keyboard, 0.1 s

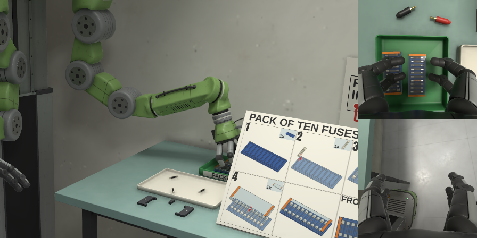R -416 534 1169, 53 82 -19, -51 13 -85, 126, tips 18 -74 147, 18 74 147, -18 74 147, -18 -74 147. L 208 564 1531, 34 91 -23, -49 -3 -87, 46, tips 18 31 130, 18 -31 131, -18 -32 131, -18 31 130. Base. Camera 590, 1 26 97, 100 -4 0

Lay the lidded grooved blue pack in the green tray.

L> r13 x1 middle 0 0 -1
